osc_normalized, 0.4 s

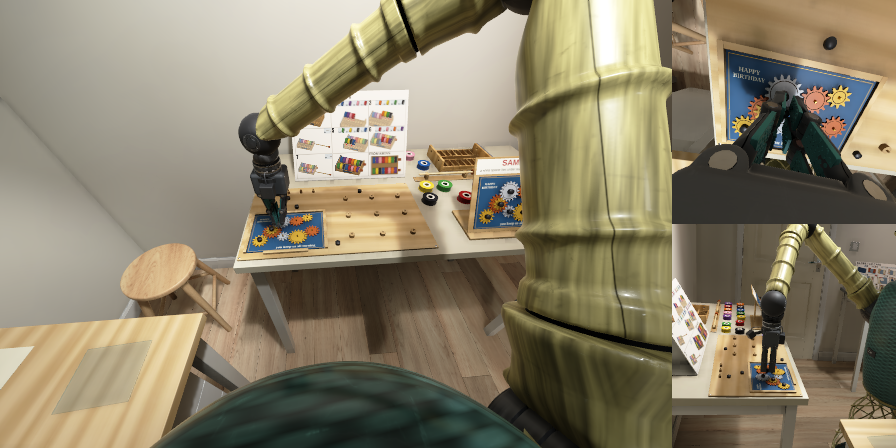R 640 53 858, 0 0 -100, -20 -98 0, 8. Camera 130 -16 1301, 70 -13 -70, -19 -98 0

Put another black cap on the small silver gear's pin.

[-0.232, -0.016, -0.050, 0.000, 0.000, 0.000, 1.00]
